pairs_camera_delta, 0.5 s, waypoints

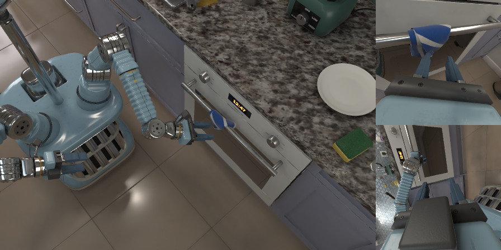R -363 127 1169, 85 -5 53, -36 67 64, 52. L 78 25 1291, 89 4 46, 19 88 -44, 39. Camera 1851, 0 -45 -89

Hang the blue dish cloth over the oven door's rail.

R: position x=+0 y=+0 z=+0 rotation rx=-0.1 ry=-0.1 rz=+0.0 | L: position x=-12 y=+0 z=-5 rotation rx=-0.1 ry=+0.0 rz=+0.0 grip=+1
